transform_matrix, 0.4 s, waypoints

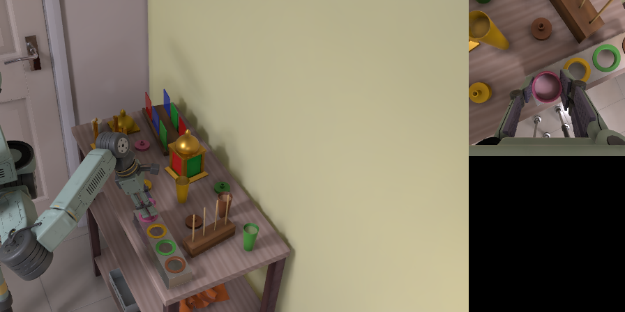R 556 -196 94, 34 -16 -93, -44 -90 0, 44. Base. Camera 117 -1295 1288, 42 64 -64, 87 -49 8
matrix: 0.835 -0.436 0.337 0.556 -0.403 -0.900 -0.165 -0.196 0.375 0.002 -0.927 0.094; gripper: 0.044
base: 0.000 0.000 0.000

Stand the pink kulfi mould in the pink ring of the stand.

matrix: 0.836 -0.429 0.342 0.556 -0.397 -0.903 -0.163 -0.196 0.379 0.001 -0.926 0.088; gripper: 0.060
